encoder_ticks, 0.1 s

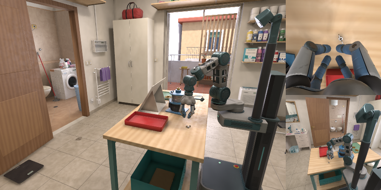R joints -39 -4 1 126 0 53 -2, 403 303 89, 0 1 -100, 71 71 1, 26, tips 0 -22 157, 23 0 158, 0 23 157, -22 0 157. Torso joints 580. Base. Camera 291 1434 585, 36 -88 -29, -93 -38 -1
1609,2003,2055,3485,2044,2646,2023,26,0,-22,157,23,0,158,0,23,157,-22,0,157,580,0,0,2048

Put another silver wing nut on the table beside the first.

1630,2087,2005,3445,2041,2740,2227,25,0,-22,157,22,0,157,0,22,157,-22,0,157,580,0,0,2048
